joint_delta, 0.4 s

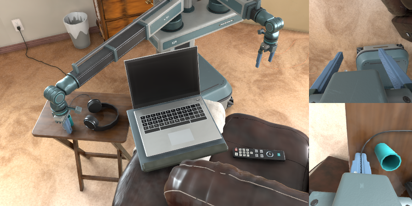R joints 67 204 204 0 -90 64, 371 -912 627, 0 0 -100, -76 65 0, 0. L joints 0 2 23 0 -90 0, 475 172 628, 0 0 -100, 0 -100 0, 80. Torso joints 377. Camera 1334 -925 1734, -61 29 -74, 48 88 -5

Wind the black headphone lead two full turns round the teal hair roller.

R492487487500501155499
